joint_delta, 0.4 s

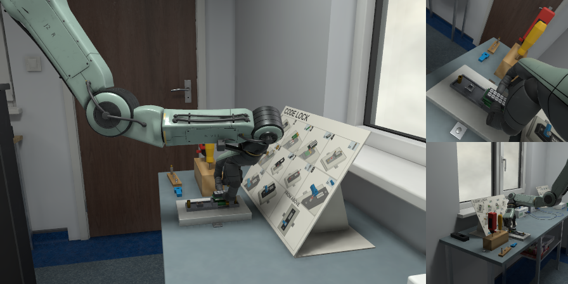R joints -11 24 67 37 -109 -98, 495 193 45, -16 -4 -99, -48 88 4, 11, tips 23 35 129, 24 75 131, 8 54 76, -13 52 67. Torso joints 720. Base. Camera 624 -615 398, -18 95 -24, 98 19 -1

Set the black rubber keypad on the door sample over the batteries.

R512485508524524474489t501507497i501491495m500500500r500500500 B500500500
